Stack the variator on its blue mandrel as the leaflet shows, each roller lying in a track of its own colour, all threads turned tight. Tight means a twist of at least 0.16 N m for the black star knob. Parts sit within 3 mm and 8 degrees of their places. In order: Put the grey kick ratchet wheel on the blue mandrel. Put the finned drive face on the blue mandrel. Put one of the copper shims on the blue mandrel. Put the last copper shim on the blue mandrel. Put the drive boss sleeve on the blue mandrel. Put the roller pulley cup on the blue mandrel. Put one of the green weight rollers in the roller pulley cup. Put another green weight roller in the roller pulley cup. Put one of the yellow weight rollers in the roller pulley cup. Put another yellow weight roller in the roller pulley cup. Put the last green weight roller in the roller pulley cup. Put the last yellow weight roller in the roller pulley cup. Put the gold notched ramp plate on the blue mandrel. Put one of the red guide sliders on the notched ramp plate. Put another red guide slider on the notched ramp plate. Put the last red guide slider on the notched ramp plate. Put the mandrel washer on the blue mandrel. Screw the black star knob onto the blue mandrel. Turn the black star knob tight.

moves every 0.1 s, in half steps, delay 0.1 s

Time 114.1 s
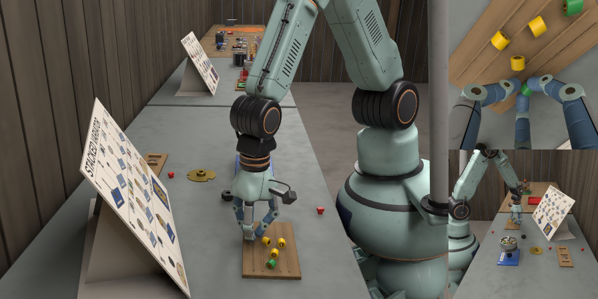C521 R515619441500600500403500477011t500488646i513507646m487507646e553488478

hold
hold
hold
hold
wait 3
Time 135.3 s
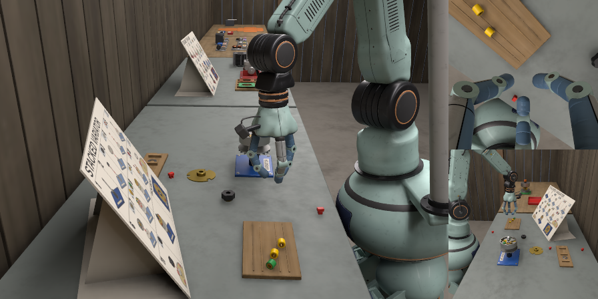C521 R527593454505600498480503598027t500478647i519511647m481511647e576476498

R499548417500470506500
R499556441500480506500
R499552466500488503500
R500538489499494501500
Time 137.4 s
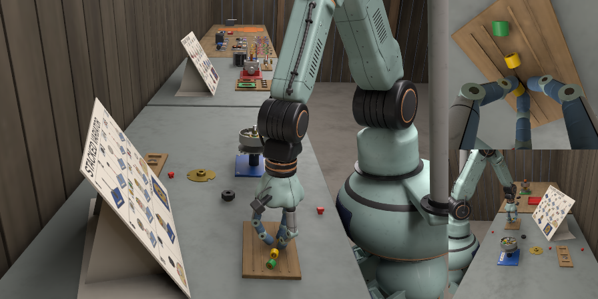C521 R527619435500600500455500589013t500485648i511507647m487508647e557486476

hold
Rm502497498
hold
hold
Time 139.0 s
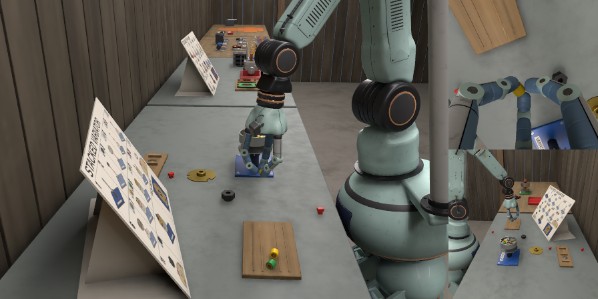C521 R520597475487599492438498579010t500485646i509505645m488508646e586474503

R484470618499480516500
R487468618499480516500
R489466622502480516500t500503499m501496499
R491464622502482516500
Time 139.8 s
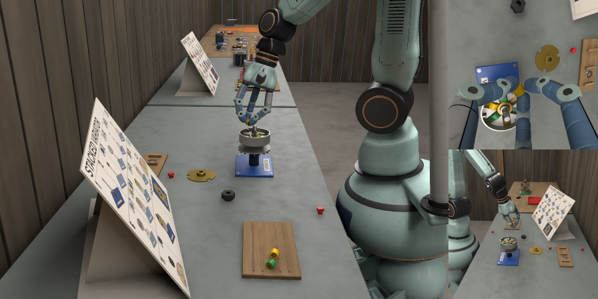C521 R516582527469594484421484560011t500485646i509505645m488507646e592473494

R501528545502496504500
R500532520
R499522504
R500508500
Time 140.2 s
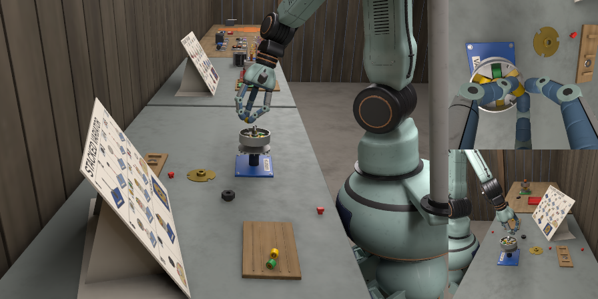C521 R516587538467593483420481556011t500485646i509505645m488507646e584474499

hold
hold
R501516499
R501530499
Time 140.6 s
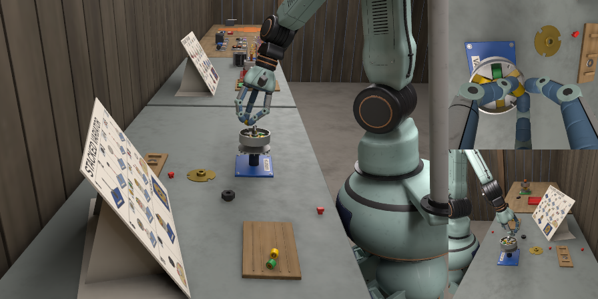C521 R516588538467593483420481557011t500485646i509505645m488507646e584474499

R500532500
R500528500
R500522500
R500516500
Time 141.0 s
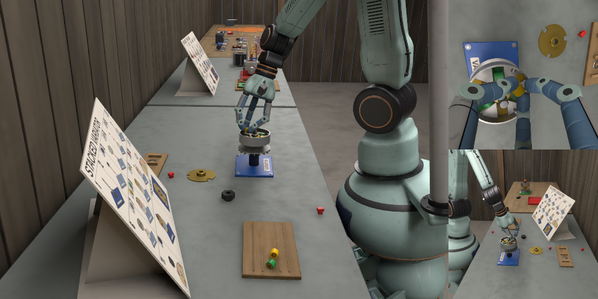C521 R516594537467593483420481557011t500485646i509505645m488507646e580475503

R500508500
hold
hold
R500500500t500501500m501499500
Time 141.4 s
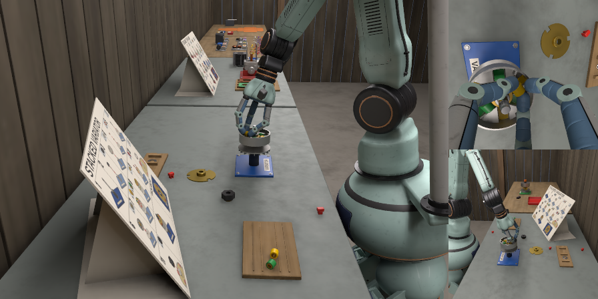C521 R517596537467593483420481557011t500485646i509505645m488507646e579475504

Rt500501500m501500500
Rt500498500i502501500m498501500
hold
hold
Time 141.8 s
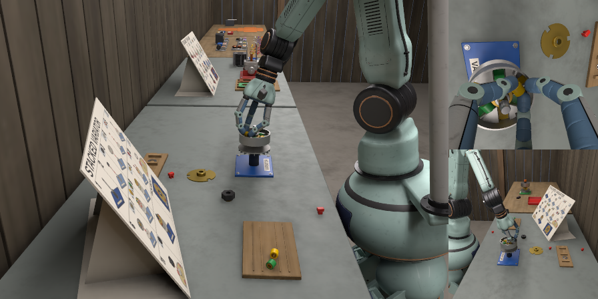C521 R517596537467593483420481557013t500483647i510506645m487508647e579475504

Ri502501500
Ri503502501m499500500
Ri504502501
Ri503502501
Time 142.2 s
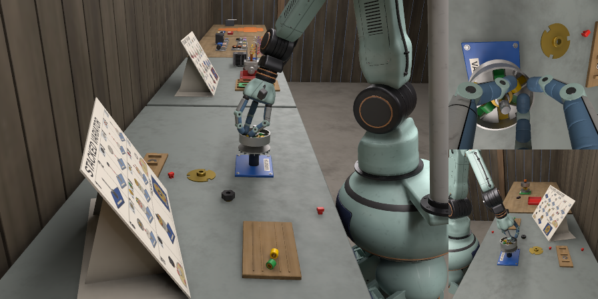C521 R517596537467593483420481557016t500483646i513507646m485508646e579475504

Rm499501500
hold
Rt500499500
hold
R500490500t500496500i504502500m496502500
R500474500t500496500
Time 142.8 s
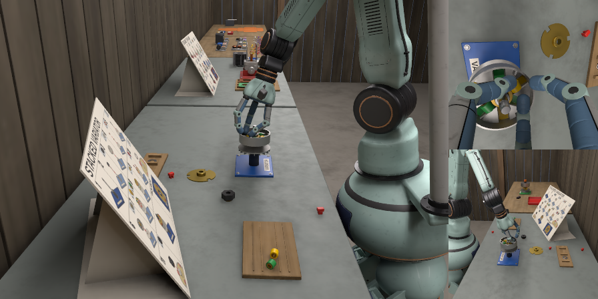C521 R517596537467593483420481557019t500482646i515508646m484509646e579475504

R501454499
R500438494500498500500
R498438473503494500500
R494456442504492498500
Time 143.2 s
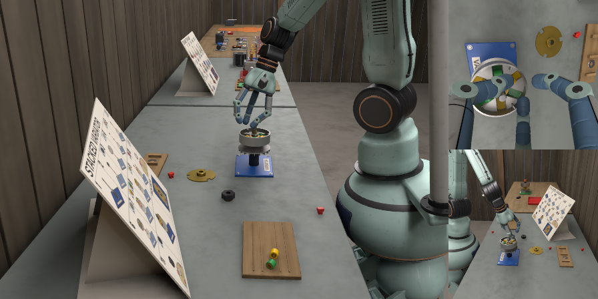C521 R516587537467593483419481556027t500478646i518510646m481511646e585474499

R492478412506486497500
R490496391508480497500
R492508384510476496500
R494512381511474494500
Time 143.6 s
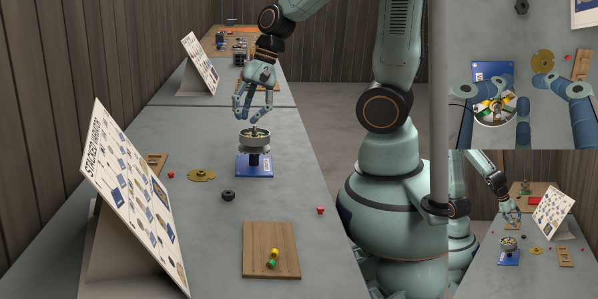C521 R515581519470594485414480547028t500478646i519510646m481511646e597473494

R497514381511472494500
R500516384511468494500
R502518385511466494500
R504518385511466491500
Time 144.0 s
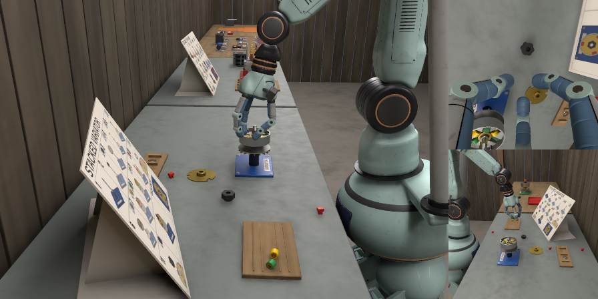C521 R514584494477597489405481526028t500478646i519511646m481511646e599473502

R506518384511466491500
R507518385508464491500
R510518385508464491500
R510520385508466491500
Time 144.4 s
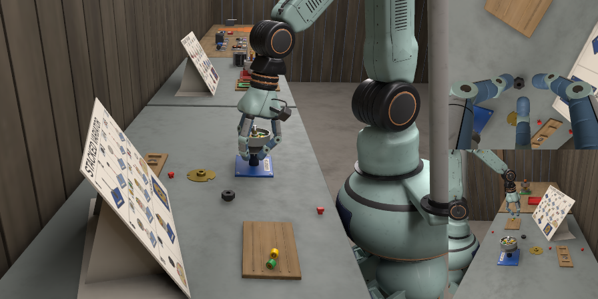C521 R515588469485599493401485499028t500478646i519511646m481511646e587474504

R511522384507468490500
R510524382505468489500
R510526385504472490500
R511532384503474491500
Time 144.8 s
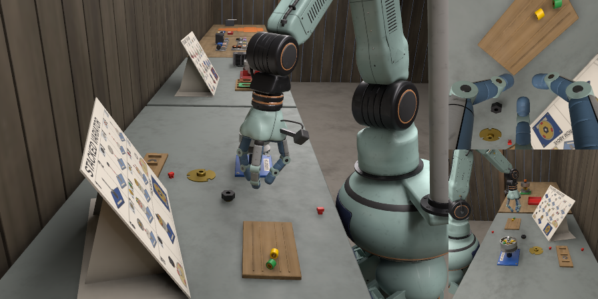C521 R518592441494600498404494472028t500478646i519510646m481511646e569478490

R510542394503478491500
R509552415503484494500
R506554445500490497500
R502548474499494499500
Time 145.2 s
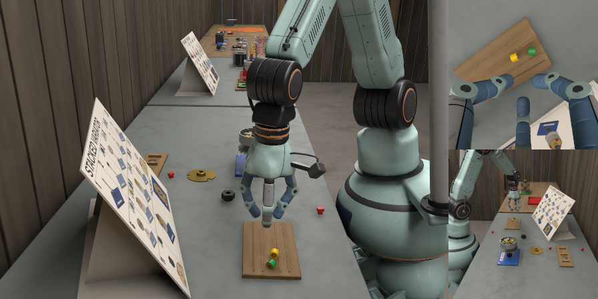C521 R520600422499600501409499459028t500478646i519511646m481511646e561484477

R501532493
R500514500499498499500
hold
hold
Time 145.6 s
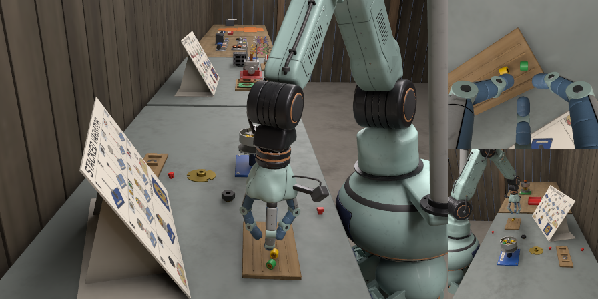C521 R520607418500600500410500456028t500478646i519511646m481511646e558487472

R500518500
R499536499
R499544499
R499544499500502500500
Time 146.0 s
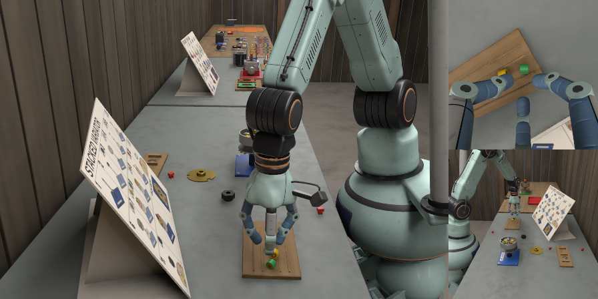C521 R520611418500600500410500456028t500478646i519511646m481511646e556489470

R500536500
R500524500
hold
R500502500
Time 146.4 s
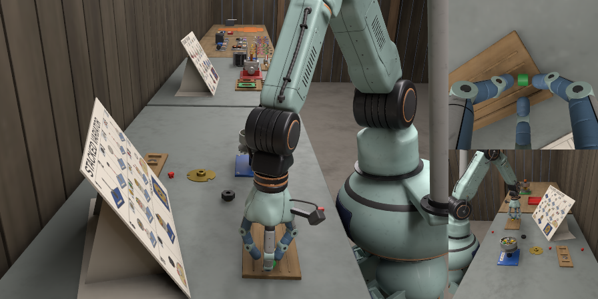C521 R520619418500600500410500457028t500478646i519511646m481511646e553492467

hold
hold
Rt500511500i491495500m510494500
Rt500502499i497498499m504498499
Rt500503500i497499500m503498500
